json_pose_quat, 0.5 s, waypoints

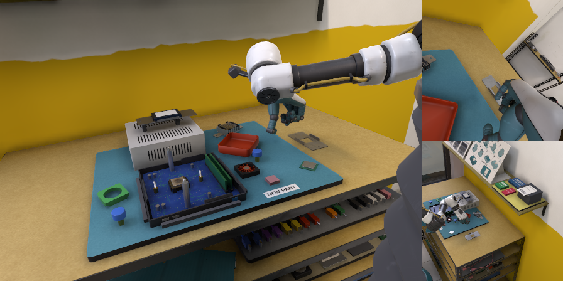R 249 -562 68, -1 -1 -100, -49 -87 1, 32, tips 16 14 109, 16 79 108, 7 43 74, -10 40 66, -21 39 60. Base. Camera 233 118 356, 28 -86 -42, -96 -27 -7
{"arm": {"position": [0.249, -0.562, 0.068], "rotation": [0.004, 0.968, -0.252, -0.002], "gripper": 0.032, "thumb": [0.016, 0.014, 0.109], "index": [0.016, 0.079, 0.108], "middle": [0.007, 0.043, 0.074], "ring": [-0.010, 0.040, 0.066], "little": [-0.021, 0.039, 0.060]}, "base": [0.000, 0.000, 0.000]}

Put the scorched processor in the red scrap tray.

{"arm": {"position": [0.319, -0.484, 0.079], "rotation": [0.008, 0.998, -0.064, -0.002], "gripper": 0.027, "thumb": [0.016, 0.015, 0.108], "index": [0.016, 0.078, 0.107], "middle": [0.006, 0.043, 0.073], "ring": [-0.010, 0.040, 0.065], "little": [-0.020, 0.039, 0.059]}, "base": [0.000, 0.000, 0.001]}
